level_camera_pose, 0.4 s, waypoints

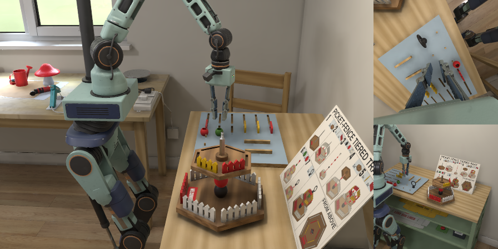R 114 555 1325, 1 100 0, -92 0 38, 24. Base. Camera 701, -1 41 91, 100 2 0
R529639581501600500408500538024 B500500500

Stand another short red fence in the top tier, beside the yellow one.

R518653619500600501401500511024
